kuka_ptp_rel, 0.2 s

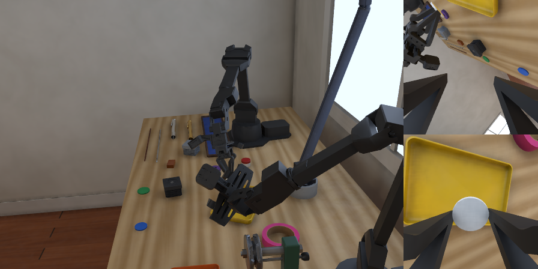R joints 63 19 92 16 51 74, 244 -7 97, -5 38 -93, 32 88 34, 37. L joints 27 -11 141 101 43 -82, 320 183 165, 27 -89 -37, 62 46 -64, 50. Camera 456 1008 689, -12 -91 -40, -99 16 -6

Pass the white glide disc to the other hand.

R: PTP_REL {A1 -3.02, A2 -4.49, A3 6.47, A4 8.96, A5 -6.75, A6 -8.22}
R: GRIP(35.0)
L: PTP_REL {A1 4.80, A2 5.61, A3 1.01, A4 16.71, A5 5.71, A6 -16.78}
L: GRIP(50.1)
